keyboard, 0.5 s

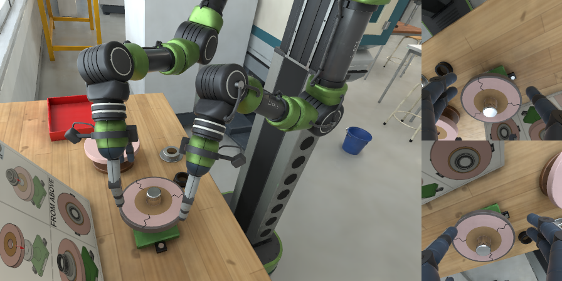R -127 438 418, 11 99 5, -14 -4 99, 105, tips 0 -62 146, 12 60 146, -12 61 146. L 21 435 397, -9 99 5, -14 4 -99, 104, tips 0 61 146, 12 -60 147, -12 -60 147. Base. Camera 577, 9 60 80, 99 -15 0

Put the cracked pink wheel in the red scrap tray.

R> f51 s2 e5 l1 L> a1 f52 w1
